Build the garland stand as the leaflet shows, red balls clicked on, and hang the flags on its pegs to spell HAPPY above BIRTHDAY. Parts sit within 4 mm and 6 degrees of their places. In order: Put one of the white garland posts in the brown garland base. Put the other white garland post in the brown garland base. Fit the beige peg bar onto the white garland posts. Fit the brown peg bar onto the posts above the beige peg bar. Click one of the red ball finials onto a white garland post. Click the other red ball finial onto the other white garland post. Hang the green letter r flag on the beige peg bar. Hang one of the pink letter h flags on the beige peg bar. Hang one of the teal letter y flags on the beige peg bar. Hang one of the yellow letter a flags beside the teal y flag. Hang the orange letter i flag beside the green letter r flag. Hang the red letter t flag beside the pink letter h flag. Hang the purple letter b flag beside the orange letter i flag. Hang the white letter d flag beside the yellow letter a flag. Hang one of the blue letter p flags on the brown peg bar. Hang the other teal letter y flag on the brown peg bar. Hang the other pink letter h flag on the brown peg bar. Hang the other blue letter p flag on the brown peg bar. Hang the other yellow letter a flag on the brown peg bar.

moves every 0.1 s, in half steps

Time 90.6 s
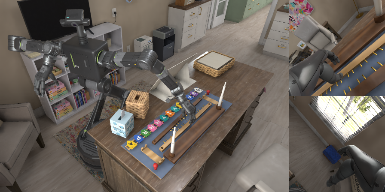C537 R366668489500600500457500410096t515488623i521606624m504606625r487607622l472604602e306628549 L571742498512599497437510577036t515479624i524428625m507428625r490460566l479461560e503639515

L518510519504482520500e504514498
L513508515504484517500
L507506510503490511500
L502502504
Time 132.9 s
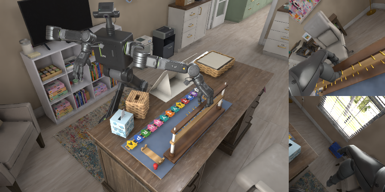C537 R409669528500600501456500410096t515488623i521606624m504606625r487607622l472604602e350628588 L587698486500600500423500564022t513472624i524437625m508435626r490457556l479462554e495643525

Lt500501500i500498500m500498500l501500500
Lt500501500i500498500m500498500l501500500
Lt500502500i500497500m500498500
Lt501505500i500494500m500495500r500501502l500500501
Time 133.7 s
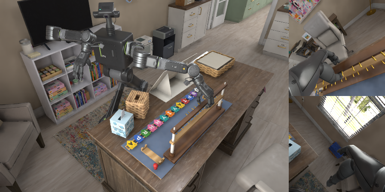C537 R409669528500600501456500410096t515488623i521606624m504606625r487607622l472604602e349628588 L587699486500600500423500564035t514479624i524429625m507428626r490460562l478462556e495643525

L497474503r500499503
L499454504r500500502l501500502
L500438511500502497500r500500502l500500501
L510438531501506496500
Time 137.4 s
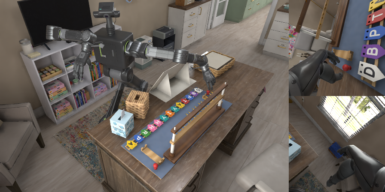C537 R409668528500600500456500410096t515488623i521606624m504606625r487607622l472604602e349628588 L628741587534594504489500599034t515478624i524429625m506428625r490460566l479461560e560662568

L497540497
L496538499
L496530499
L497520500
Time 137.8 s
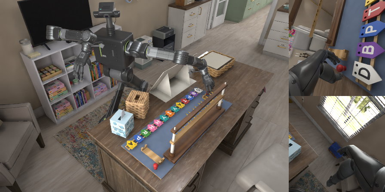C537 R409668528500600500456500410096t515488623i521606624m504606625r487607622l472604602e349628588 L628749587534594504489500599034t515478624i524429625m506428625r490460566l479461560e561666569

L499510499
hold
hold
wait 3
L497500497
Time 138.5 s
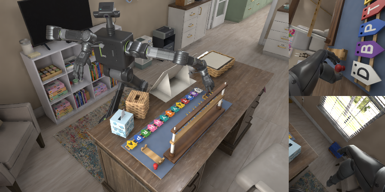C537 R409668528500600500456500410096t515488623i521606624m504606625r487607622l472604602e349628588 L628750587534594504489500599034t515478624i524429625m506428625r490460566l479461560e561666570

hold
L497500497
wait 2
Lt500498500i499501500m500501500
Lt500495500i499505500m500504500
Lt500495500
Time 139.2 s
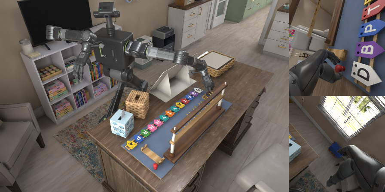C537 R409668528500600500456500410096t515488623i521606624m504606625r487607622l472604602e349628588 L628750587534594504489500599031t515476625i523431625m506430625r490460566l479461560e561666570

Lt500495500i500505500m500504500
Lt500495500i500505500m500504500
Lt500495500i500505500m500504500
Lt500501500i500499500m500502500
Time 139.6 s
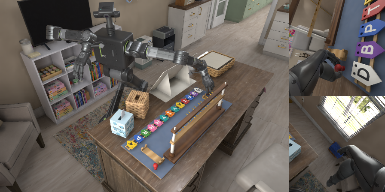C537 R409668528500600500456500410096t515488623i521606624m504606625r487607622l472604602e349628588 L628750587534594504489500599023t515472625i524436626m506434625r490460566l479461560e561666570

Lt501494498i500502499
Lt501488496i499505498m500503498r500499498l500500498
Lr500500497l501500497
L497498500t501490498m500505498r500500497
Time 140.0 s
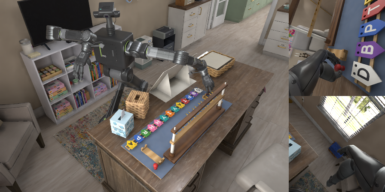C537 R409668528500600500456500410096t515488623i521606624m504606625r487607622l472604602e349628588 L628750587534594504489500599021t515470624i524436625m507434625r490460564l479461558e561666570

L497484500t501491498i499506499r500500497l501499497
L499464499r500500497
L497436497r500500497l500500498
L497412500t501490497r500500497l500500498
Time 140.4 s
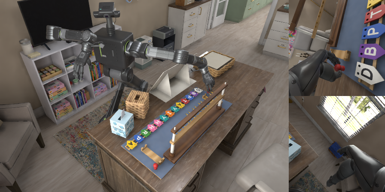C537 R409668528500600500456500410096t515488623i521606624m504606625r487607622l472604602e349628588 L628743587534594504489500599021t515470624i523436626m507434625r490460560l479460555e560662568

L497394500l500499498
L499384499t501488497i499507498m499506498r500499498l500499498
L497380497t501487497m499507498r500499498l500499498
L496380499
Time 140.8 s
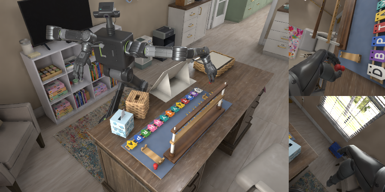C537 R409668528500600500456500410096t515488623i521606624m504606625r487607622l472604602e349628588 L628719587534594503489500599020t515470624i523436626m506434625r490459558l478459552e556654562

L497380500r500499499l500499499
L498380496
L501384482
L501392463501500499500r499499499
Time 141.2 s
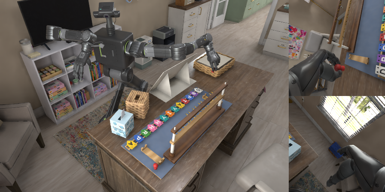C537 R409668528500600500456500410096t515488623i521606624m504606625r487607622l472604602e349628588 L628693585534594504489500599020t515470624i523436626m506434625r490458557l478458551e554650560

L506418432503500497500
L510446403504500496500
L512474386504500496500
L514492379505500494500
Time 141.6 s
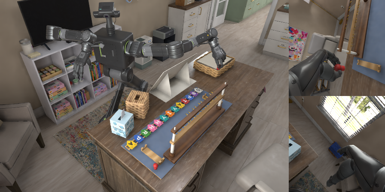C537 R409668528500600500456500410096t515488623i521606624m504606625r487607622l472604602e349628588 L630680567536593506489498599020t515470624i523436626m506434625r490458556l478458551e547643553

L512500381505500494500
L511502385504500496500
L510506403503500497500
L507512425501500496500
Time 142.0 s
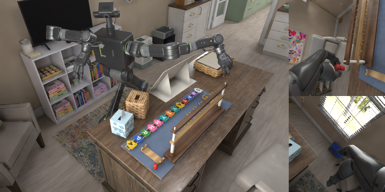C537 R409668528500600500456500410096t515488623i521606624m504606625r487607622l472604602e349628588 L633681546538592509489495599020t515470624i523436626m506434625r490458556l478458551e541642547

L504518455
L499522480
L497518497
hold
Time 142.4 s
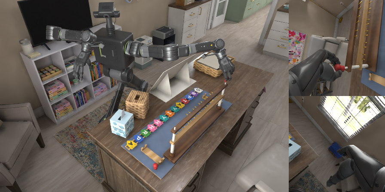C537 R409668528500600500456500410096t515488623i521606624m504606625r487607622l472604602e349628588 L634685537540591510488494599020t515470624i523436626m506434625r490458556l478458551e540643546

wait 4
L497502503
hold
hold
hold
L497500503497500503500
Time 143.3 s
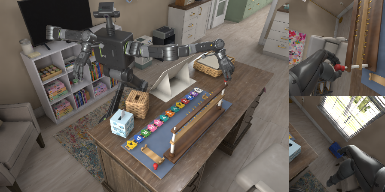C537 R409668528500600500456500410096t515488623i521606624m504606625r487607622l472604602e349628588 L634685538540591510489494599020t515470624i523436626m506434625r490458556l478458551e540643546

L499502504492500506500
L500502506483500509500
L499502507479502511500
L498504509479502511500
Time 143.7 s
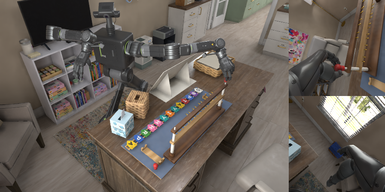C537 R409668528500600501456500410096t515488623i521606624m504606625r487607622l472604602e349628588 L634685538534594500489504599020t515470624i523436626m506434625r490458556l478458551e544643549

L497502506482500511500
L499502504488500508500
L499502501493500505500
L497502500496500502500
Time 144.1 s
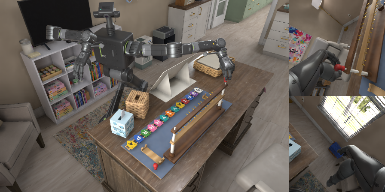C537 R409668528500600500456500410096t515488623i521606624m504606625r487607622l472604602e349628588 L634686539528595491489512599020t515470624i523436626m506434625r490458556l478458551e547643553

hold
L496500502
hold
hold
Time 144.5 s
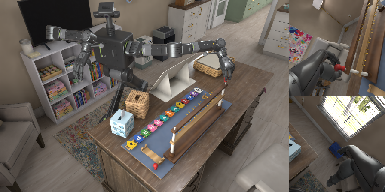C537 R409668528500600500456500410096t515488623i521606624m504606625r487607622l472604602e349628588 L634686539528595490489513598020t515470624i523436626m506434625r490458556l478458551e547643553

L496502499503500497500
L496502499507500495500
L496504499507500495500
L496508499
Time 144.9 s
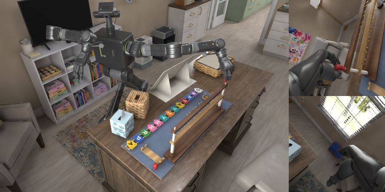C537 R409668528500600500456500410096t515488623i521606624m504606625r487607622l472604602e349628588 L634686539531595494489510599020t515470624i523436626m506434625r490458556l478458551e546643551

L496510499501500499500
L497512500
L497514500
L497514500
